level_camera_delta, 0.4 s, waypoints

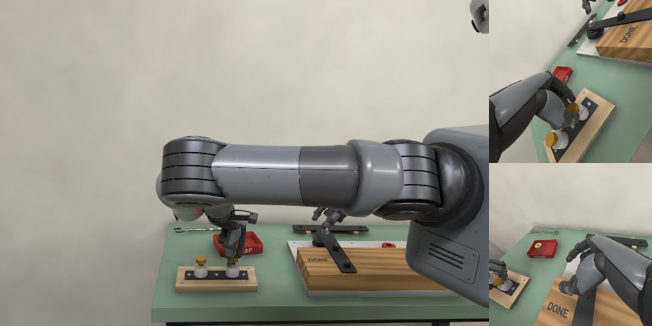R 229 428 1086, -65 73 -20, -14 13 98, 27, tips 17 17 123, 26 76 125, 6 44 75, -13 40 67. L -6 496 996, -1 100 2, -29 1 -96, 22, tips 17 -28 123, 25 -68 125, 6 -65 125, -13 -41 66. Base. Camera 571, 1 25 97, 100 -5 0

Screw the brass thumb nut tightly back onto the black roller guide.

R500500500500500500501t500500500i500500500m500500500r500500500 L500500500500529500479t506458479i498523492m500520489r500500497 B500500500
